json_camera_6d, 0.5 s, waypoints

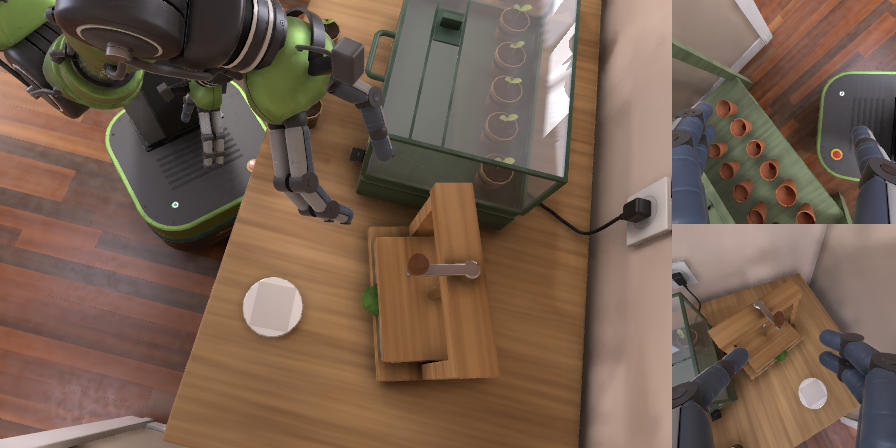R 20 -44 433, 49 70 52, -56 71 -42, 67, tips 0 -43 145, 12 41 147, -12 41 147. L -274 -173 926, -28 68 68, -52 -70 49, 126, tips 0 75 145, 12 -74 147, -12 -74 147. Camera 1593, 8 -33 -94
{"right": {"position": [0.020, -0.044, 0.433], "rotation": [0.664, 0.088, -0.743, -0.565, 0.710, -0.421], "gripper": 0.067, "thumb": [0.000, -0.043, 0.145], "index": [0.012, 0.041, 0.147], "middle": [-0.012, 0.041, 0.147]}, "left": {"position": [-0.274, -0.173, 0.926], "rotation": [-0.806, 0.219, -0.550, -0.524, -0.696, 0.490], "gripper": 0.126, "thumb": [0.000, 0.075, 0.145], "index": [0.012, -0.074, 0.147], "middle": [-0.012, -0.074, 0.147]}}

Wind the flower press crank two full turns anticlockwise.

{"right": {"position": [0.020, -0.044, 0.434], "rotation": [0.663, 0.088, -0.743, -0.564, 0.711, -0.420], "gripper": 0.068, "thumb": [0.000, -0.044, 0.145], "index": [0.012, 0.042, 0.147], "middle": [-0.012, 0.042, 0.147]}, "left": {"position": [-0.275, -0.171, 0.931], "rotation": [-0.806, 0.219, -0.551, -0.525, -0.695, 0.491], "gripper": 0.126, "thumb": [0.000, 0.075, 0.145], "index": [0.012, -0.074, 0.147], "middle": [-0.012, -0.074, 0.147]}}
